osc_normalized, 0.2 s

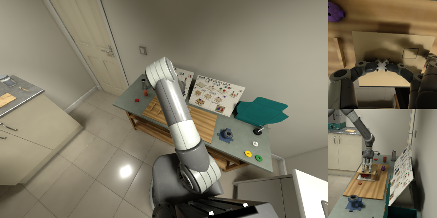R 588 -65 97, -2 -3 -100, -57 -82 3, 23, tips 0 -26 158, 30 116 164, 0 20 160, -30 119 162. Base. Camera 13 145 906, 60 -10 -80, -17 -99 0

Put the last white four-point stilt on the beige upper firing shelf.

[0.002, 0.001, -0.001, -0.001, 0.006, -0.001, 0.64, 0.000, -0.025, 0.000, 0.000, 0.000, 0.000, 0.000, 0.021, 0.002, 0.000, 0.000, 0.000, 0.000, 0.000, 0.000]
